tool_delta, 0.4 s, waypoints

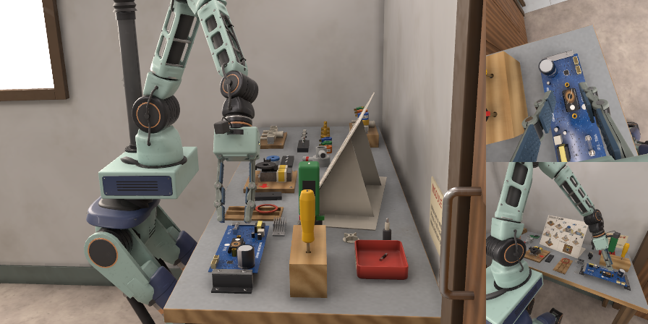R -40 440 1144, -8 87 -49, -99 -1 14, 44. Base. Camera 556, -1 28 96, 100 5 0

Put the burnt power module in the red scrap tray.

R474499544500500500493 B500500500
